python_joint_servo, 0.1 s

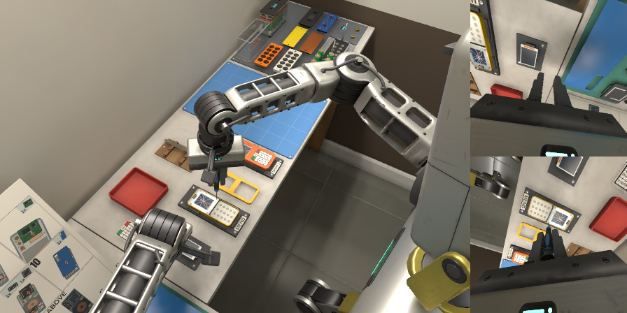R joints 99 13 -91 82 -82 92 -69, 462 -9 108, 0 0 -100, 67 74 0, 16. L joints 114 49 -117 118 91 -67 80, 426 178 61, 20 -7 -98, -22 97 -11, 20. Torso joints 305. Base. Camera 160 307 759, 38 -48 -79, -76 -65 3
right.servo_j([1.722, 0.232, -1.585, 1.436, -1.427, 1.609, -1.198])
right.gripper.move(0.016)
left.servo_j([1.989, 0.850, -2.047, 2.057, 1.584, -1.170, 1.401])
left.gripper.move(0.020)
torso.move(0.305)
base.move(0.000, 0.000, 0.000)

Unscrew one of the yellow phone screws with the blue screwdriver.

right.servo_j([1.700, 0.235, -1.564, 1.440, -1.450, 1.622, -1.719])
right.gripper.move(0.000)
left.servo_j([1.988, 0.850, -2.047, 2.055, 1.585, -1.170, 1.400])
